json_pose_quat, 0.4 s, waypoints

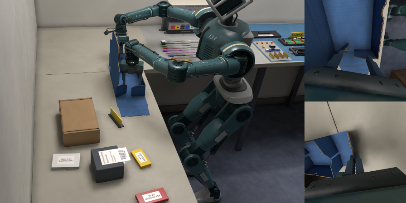R 520 -281 63, 0 31 -95, 3 -95 -31, 4. L 502 43 82, -4 3 -100, -96 27 4, 70. Base. Camera 777 1595 1105, -20 -79 -58, -98 19 8
{"right": {"position": [0.520, -0.281, 0.063], "rotation": [0.158, -0.987, -0.015, -0.002], "gripper": 0.004}, "left": {"position": [0.502, 0.043, 0.082], "rotation": [0.007, 0.604, -0.796, -0.021], "gripper": 0.070}, "base": [0.000, 0.000, 0.000]}

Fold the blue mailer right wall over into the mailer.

{"right": {"position": [0.522, -0.278, 0.065], "rotation": [0.153, -0.988, -0.015, 0.000], "gripper": 0.000}, "left": {"position": [0.500, 0.042, 0.059], "rotation": [0.014, 0.602, -0.798, -0.025], "gripper": 0.069}}
